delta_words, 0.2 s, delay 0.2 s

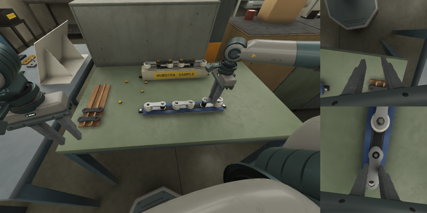R 277 463 458, 0 100 0, -6 0 100, 24. L -292 367 186, 0 100 0, -93 0 -36, 38. Camera 533, 0 75 66, 100 0 0

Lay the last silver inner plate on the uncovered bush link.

R down 13 close 11 L right 0
